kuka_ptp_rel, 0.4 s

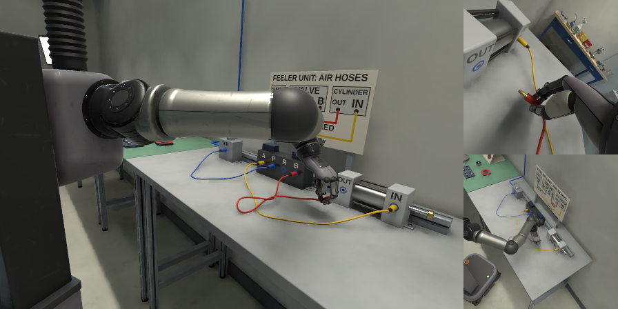R joints 145 85 24 100 65 104 -41, 363 -500 52, 6 -4 -100, -59 -81 0, 7, tips 12 30 105, 19 50 105, 6 49 105, -9 36 47. Torso joints 754. Base. Camera -286 -524 319, 88 40 -26, 43 -90 5

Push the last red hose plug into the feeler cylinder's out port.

PTP_REL {A1 -10.51, A2 -10.09, A3 3.82, A4 -12.14, A5 6.82, A6 -8.86, A7 -4.57}
GRIP(0.0)
